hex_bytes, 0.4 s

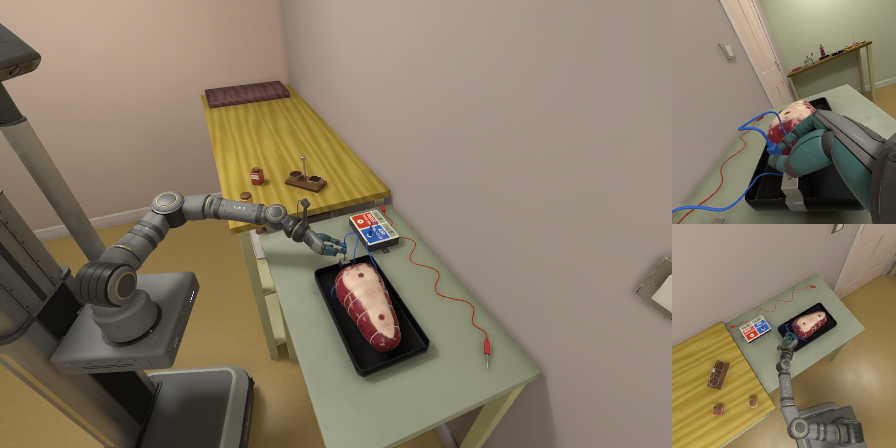R 6 662 716, 92 36 15, 16 1 -99, 1, tips 14 30 104, 13 49 105, 5 38 53. Base. Camera 772, -1 63 78, 100 2 0

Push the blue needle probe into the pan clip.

72F80184A800800800FE880081A7F38067E37E7800800800800800800
